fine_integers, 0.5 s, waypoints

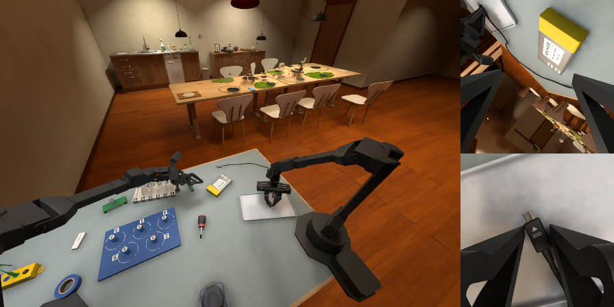R 256 -337 819, -24 11 -97, 43 90 -1, 23. L 413 -23 918, 3 -84 -54, 67 41 -62, 64. Camera -79 -26 1478, 73 -23 -64, -30 -95 0
25560,-33729,81856,-6419,-28093,-730,2277,41315,-2302,91823,8663,23148,-12561,6450

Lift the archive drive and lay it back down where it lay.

25559,-33790,82993,-6384,-28080,-714,4187,41314,-2298,91823,8619,23256,-12579,6454
